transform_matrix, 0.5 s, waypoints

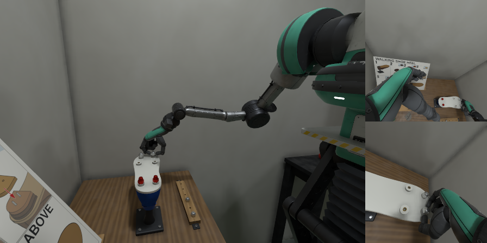R 470 -443 170, -1 -1 -100, 93 -37 -1, 11, tips 17 28 106, 18 65 107, 7 44 74, -10 40 66, -21 39 59. L 498 30 646, -4 -73 -68, -93 -22 29, 96, tips 15 12 123, 21 -106 124, 4 -106 125, -13 -107 122, -28 -104 102. Base. Camera 514 262 494, -23 -94 -24, -97 23 2
right matrix: 0.366 0.931 -0.012 0.470 0.931 -0.366 -0.006 -0.443 -0.010 -0.009 -1.000 0.170; gripper: 0.011; thumb: 0.017 0.028 0.106; index: 0.018 0.065 0.107; middle: 0.007 0.044 0.074; ring: -0.010 0.040 0.066; little: -0.021 0.039 0.059
left matrix: 0.367 -0.930 -0.037 0.498 -0.642 -0.225 -0.733 0.030 0.673 0.292 -0.679 0.646; gripper: 0.096; thumb: 0.015 0.012 0.123; index: 0.021 -0.106 0.124; middle: 0.004 -0.106 0.125; ring: -0.013 -0.107 0.122; little: -0.028 -0.104 0.102
base: 0.000 0.000 0.000

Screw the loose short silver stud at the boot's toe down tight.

right matrix: 0.499 0.866 -0.008 0.470 0.866 -0.499 0.000 -0.443 -0.004 -0.007 -1.000 0.170; gripper: 0.004; thumb: 0.018 0.032 0.106; index: 0.018 0.061 0.108
left matrix: 0.367 -0.929 -0.037 0.498 -0.642 -0.225 -0.733 0.030 0.673 0.293 -0.680 0.646
